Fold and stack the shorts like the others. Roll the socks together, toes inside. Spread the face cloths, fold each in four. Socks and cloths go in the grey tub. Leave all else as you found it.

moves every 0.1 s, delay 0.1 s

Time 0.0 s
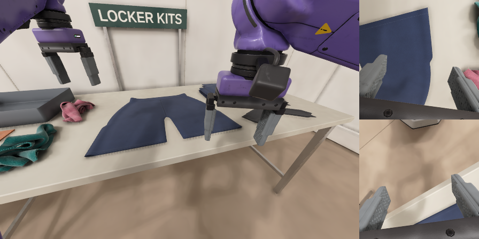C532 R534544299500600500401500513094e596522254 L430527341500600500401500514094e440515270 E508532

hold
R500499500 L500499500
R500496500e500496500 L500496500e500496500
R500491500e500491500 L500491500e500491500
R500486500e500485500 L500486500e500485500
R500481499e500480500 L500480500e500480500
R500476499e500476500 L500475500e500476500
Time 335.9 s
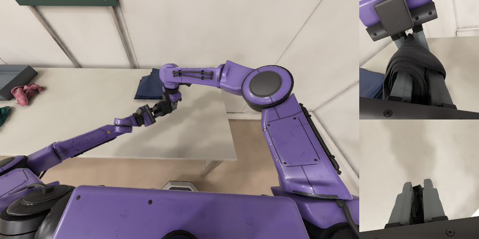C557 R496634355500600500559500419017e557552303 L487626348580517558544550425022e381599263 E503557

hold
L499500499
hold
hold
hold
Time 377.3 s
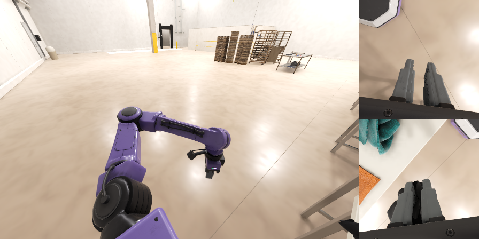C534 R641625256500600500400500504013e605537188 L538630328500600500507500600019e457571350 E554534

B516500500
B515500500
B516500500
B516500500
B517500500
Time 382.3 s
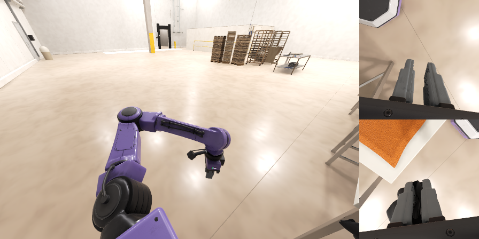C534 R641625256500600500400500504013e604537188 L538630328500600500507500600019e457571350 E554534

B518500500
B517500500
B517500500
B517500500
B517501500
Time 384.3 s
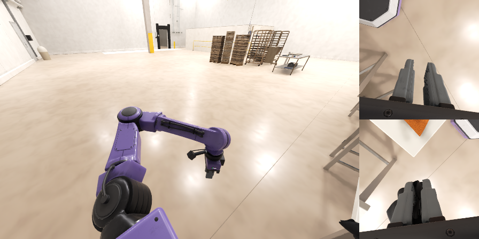C534 R641625256500600500400500504013e605537188 L538630328500600500507500600019e457571350 E554534

B513500500
B512500500
B511500500
B511501500
B511501500
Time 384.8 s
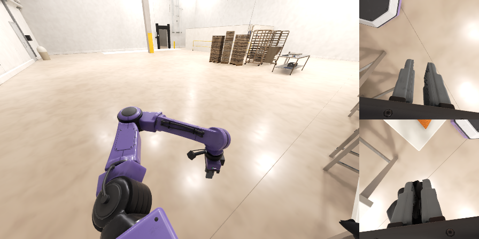C534 R641625256500600500400500504013e604537188 L538630328500600500507500600019e457571350 E554534

B511501500
B510500499
B510500500
B510500500
B509500500
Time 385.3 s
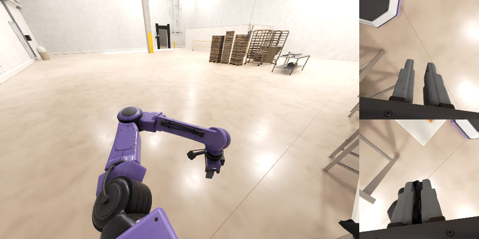C534 R641625256500600500400500504013e605537188 L538630328500600500507500600019e457571350 E554534

B509500500
B508500500
B508500500
B507500500
B508500500
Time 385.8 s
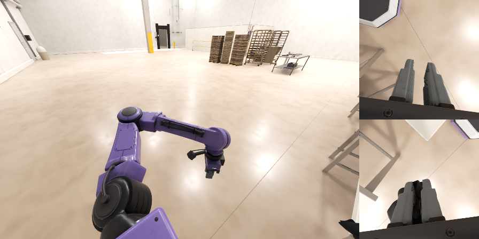C534 R641625256500600500400500504013e605537188 L538630328500600500507500600019e457571350 E554534

B507500500
B507500500
B506501500
B506501500
B505501500
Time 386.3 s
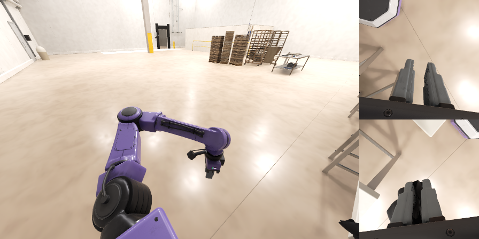C534 R641625256500600500400500504013e604537188 L538630328500600500507500600019e457571350 E554534

B504501500
B504501500
B504501500
B504501500
B503501500
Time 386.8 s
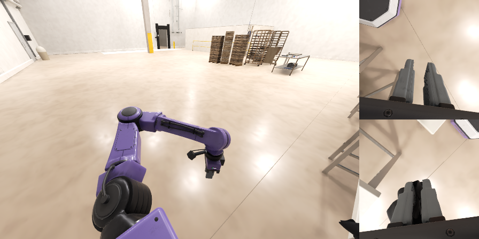C534 R641625256500600500400500504013e604537188 L538630328500600500507500600019e457571350 E554534

B503501500
hold
B502500500
hold
hold
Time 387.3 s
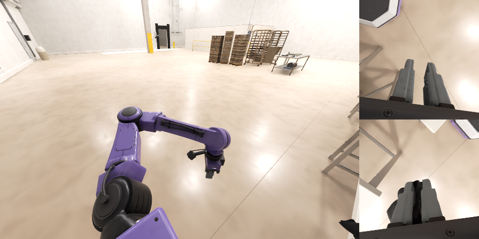C534 R641625256500600500400500504013e604537188 L538630328500600500507500600019e457571350 E554534

B501501500
B501501499
B501500493
B502500483
B504500471
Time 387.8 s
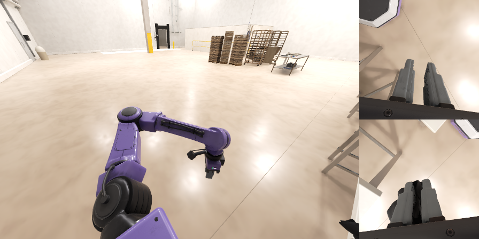C534 R641625256500600500400500504013e604537187 L538630328500600499507500600019e458571350 E554534

R501500498 B506500460
L502500499 B507500449
R501500498500501500500 B508500439
B509500431
R500500498 B510500425
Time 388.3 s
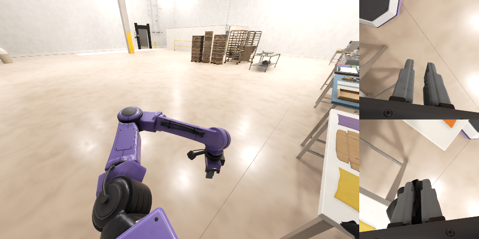C534 R641625255500600500400500504013e604537187 L538630328500600500507500600019e457571350 E554534

L501500499 B511500420
B512500415
L501500500501501500500 B512499412
B512499410
L500499499 B512499412
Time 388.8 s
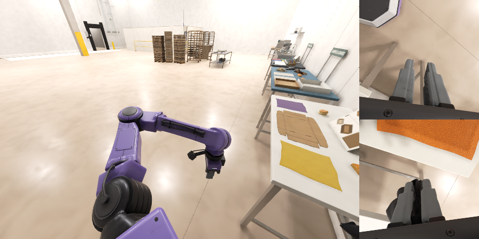C534 R641625255500600500400500504013e603537184 L538630328500600500508500600019e462570351 E554534

R500499499500500500504 L500499499500500500500 B512500415
B512500419
L499500500 B511500424
L499500500 B510500431
B508500440
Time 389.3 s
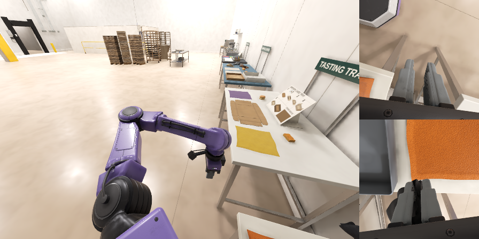C534 R641625255500600500400500504013e604537185 L538630328500600500508500600019e461570351 E554534

R499499500 B507500450
B506500461
R498499501 L498500501 B504500472
R499500502 B502500484
R499500502 L498500501
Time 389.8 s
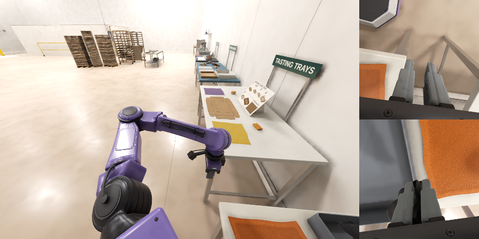C534 R641625255500600500400500504012e604537187 L538630328500600500508500600019e457570350 E554534

hold
R499499501
hold
hold
hold
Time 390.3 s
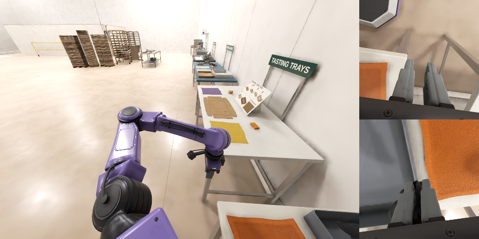C534 R641625256500600500400500504012e604537188 L538630328500600500508500600019e457570350 E554534

hold
hold
E495502
E475508
E445517
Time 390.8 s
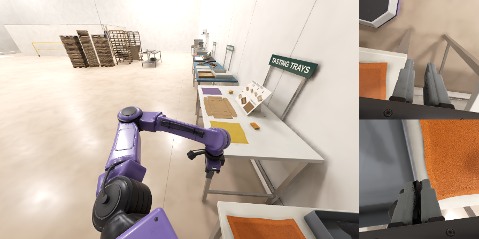C534 R641625257500600500400500503012e605537189 L537630328500600500507500600019e456570350 E554535

E410527
E379536
E358543
E348546
E352545
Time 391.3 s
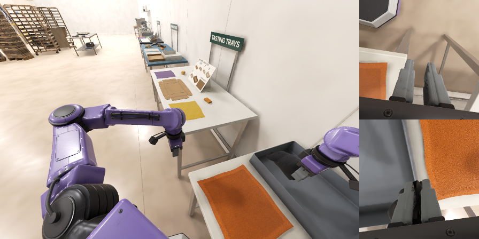C543 R609622321500600500411500453012e611533244 L483626332500600500457500590019e402567310 E524544

E368540
E395532
E431521
hold
hold
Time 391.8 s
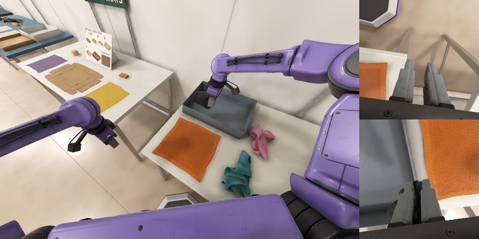C554 R538618365500600500453500412012e583530303 L428623303500600500413500550019e374563239 E489554

hold
hold
hold
hold
R500503508500500501500
R500507516501500502500
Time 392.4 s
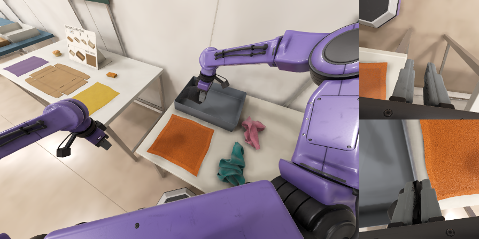C554 R536618366500600500455500411012e582530304 L427623302500600500413500548019e374563237 E489554

R500513525501500503500
R500517531502501503500
R499520534502501503500
R499521535502501503500
R499523532502500503500
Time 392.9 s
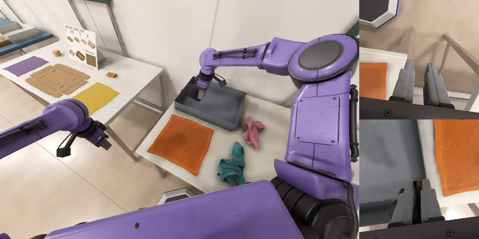C554 R536624378496600501455499411012e578538311 L427623302500600500413500548019e374563237 E489554

R499524528503500503500
R499525521503500503500
R498525515502501503500
R498527509
R498530506501500502500
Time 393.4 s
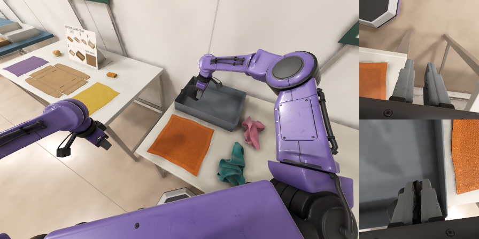C554 R535635387492600503454499411012e575548316 L427623302500600500413500548019e374563237 E489554

R498533505
R498535504502500502500
R498536504
R498535503e499523505
R499533502501500502500e500523505
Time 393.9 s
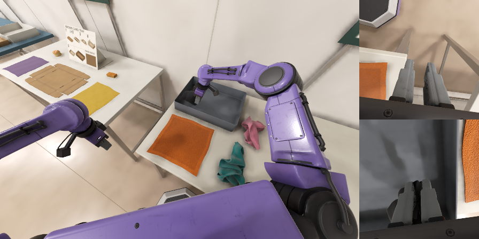C554 R534649389490599505454500411012e573557319 L427623302500600500413500548019e374563237 E489554

R499530502501500502500
R500525502
R500519501501500501500
R500511500501500501500
hold
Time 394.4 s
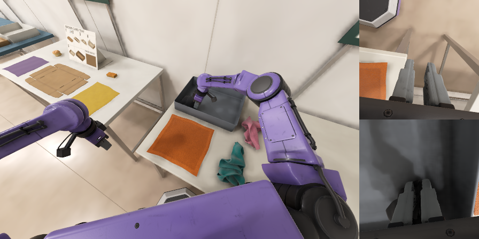C554 R534659389488599506455500411012e572564320 L427623302500600500413500548019e374563237 E489554

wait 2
R500500500
hold
R498500501
R497500501
R495499502
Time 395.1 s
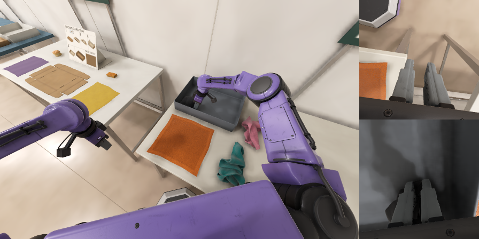C554 R534659390488599506455500411012e572564320 L427623302500600500413500548019e374563237 E489554

R494499503
R493499504
R492499505
R492499505
R491500505
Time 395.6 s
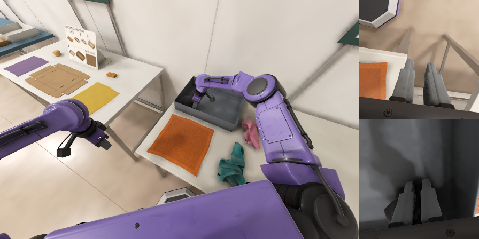C554 R531659391488599506455500411012e569566321 L427623302500600500413500548019e374563237 E489554

R491500505
R491500505
R492499505
R493499504
R493499504
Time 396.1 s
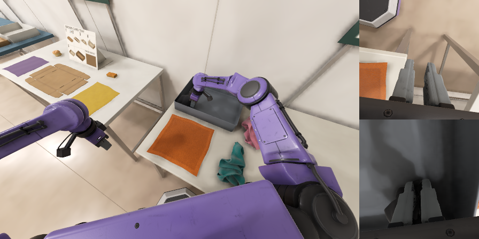C554 R527659393488599506455500411012e566568321 L427623302500600500413500548019e374563237 E489554

R494499503
R495499503
R496500502
hold
hold
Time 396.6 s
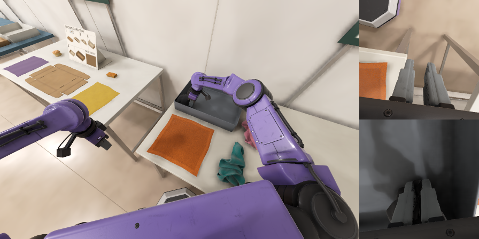C554 R525659394488599506455500411012e563570321 L427623302500600500413500548019e374563237 E489554

hold
R498500501
R496500502501500501500
R494500503501500502500
R495500504
R496500504501501502500
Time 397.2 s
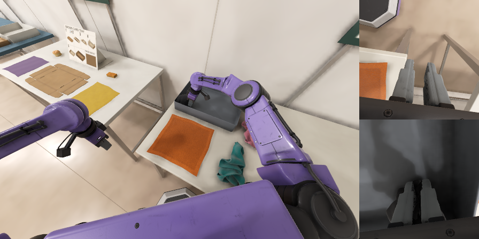C554 R524659395486599507455500411012e562571321 L427623302500600500413500548019e374563237 E489554

R497500504501501502500
R500501503501500502500
R503502504501500502500
R507503504501500502500
R510504505501500502500
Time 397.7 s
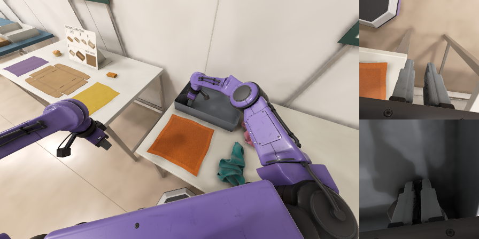C554 R524660397484598508455500411012e563573321 L427623302500600500413500548019e374563237 E489554

R511505506501500502500
R511505506501500502500
R510505506501500502500
R510505506501500502500
R510504506502501502500
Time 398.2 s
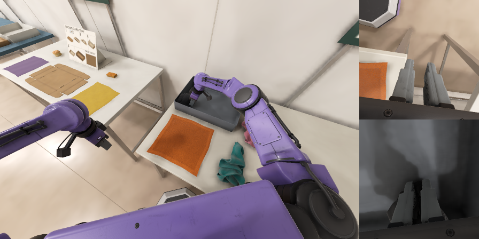C554 R528662399481598509455500411012e565576321 L427623302500600500413500548019e374563237 E489554

R510504506
R509504505501500502500
R507504505501500502500
R506503504501500502500
R504502503501500502500
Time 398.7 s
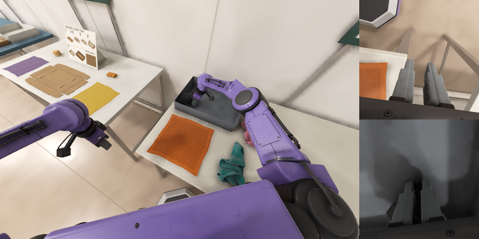C554 R531663401478597511454500411012e566578321 L427623302500600500413500548019e374563237 E489554

R503501502
hold
hold
hold
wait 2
R500500500
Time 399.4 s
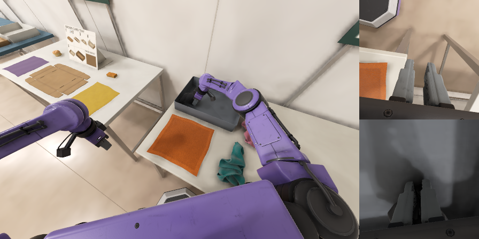C554 R532664402477597512455500411012e567579321 L427623302500600500413500548019e374563237 E489554

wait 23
R501500501501500499508
R502500503503500499510
R503499505504500498508
R504499506504500498510
R505499507503500498500
R505499508503500498520
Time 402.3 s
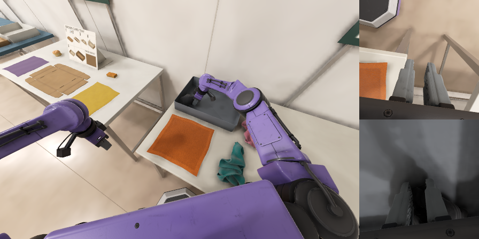C554 R533663404479597516455505411022e567578321 L427623302500600500413500548019e374563237 E489554

R505499508504500498500
R505499508504500498508
R506498508504500498500
R507497508504500498509
R507497509504500498500
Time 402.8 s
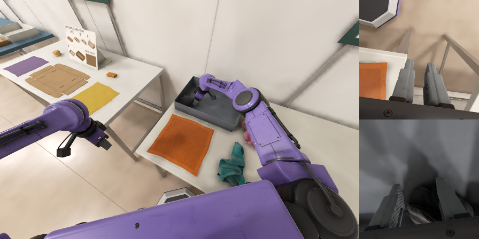C554 R535663407482596520455510411060e566578321 L427623302500600500413500548019e374563237 E489554

R506496509504500498508
R506496509504500498500
R506497508504500498509
R505497507504500498500
R504498505
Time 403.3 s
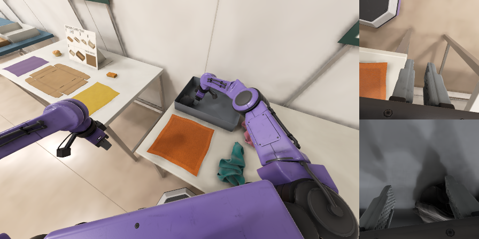C554 R538662410484595526455516412077e566578321 L427623302500600500413500548019e374563237 E489554

R502498503502500499500
hold
hold
hold
R505495495499501499500
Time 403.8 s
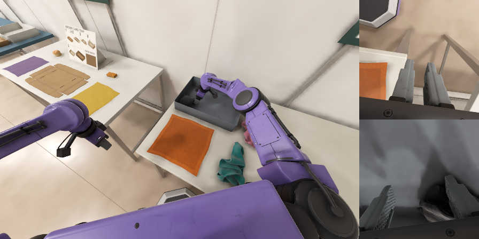C554 R539661412485595528455519412077e567577321 L427623302500600500413500548019e374563237 E489554

R510490491497501499503
R514483486496501499500
R514479482495500499500
R509476481494500498500
R503474482493499497500
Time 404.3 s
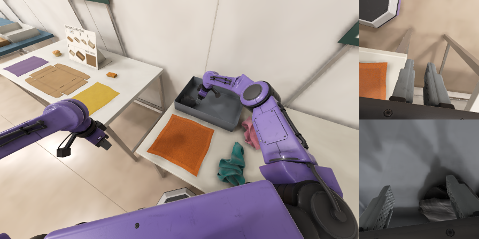C554 R543656407487596524455516412080e573567320 L427623302500600500413500548019e374563237 E489554

R496472481491498495500
R490469478490497494500
R487467475489496493500e495479497
R487467475489496493500
R488471477488496493500
